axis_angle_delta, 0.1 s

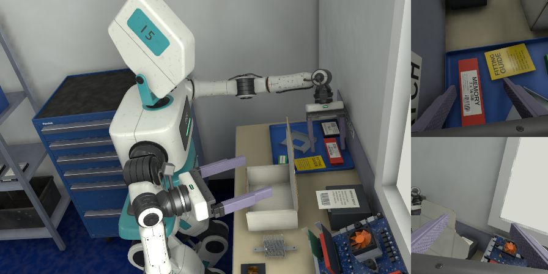R 358 -345 333, 91 42 -7, 42 -91 4, 128. L 618 125 30, 0 -50 -87, -100 -1 0, 97. Base. Camera 400 -1040 946, -16 81 -57, 98 7 -17

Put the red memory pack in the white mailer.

right position: 0.0 0.0 0.0
left position: 0.0 0.0 -0.9; rotation: 0.05 -0.90 0.43 0.1
